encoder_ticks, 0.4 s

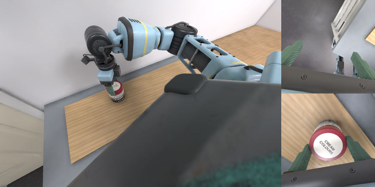R joints 115 41 -80 111 -92 98 -154, 477 -173 902, 0 0 -100, 69 -72 0, 76. L joints 6 114 39 132 115 -85 53, 360 318 998, -1 0 -100, 0 -100 0, 110. Torso joints 360. Base. Head -46 54. Camera 181 -52 1251, 41 -42 -81, -72 -70 0
3354,2513,1143,3309,1006,3161,292,76,2121,3345,2493,3545,3359,1080,2654,110,360,0,0,2048,1527,2666

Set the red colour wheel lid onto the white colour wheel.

3349,2512,1140,3309,1000,3158,315,68,2121,3346,2493,3545,3359,1081,2654,110,360,0,0,2048,1527,2666
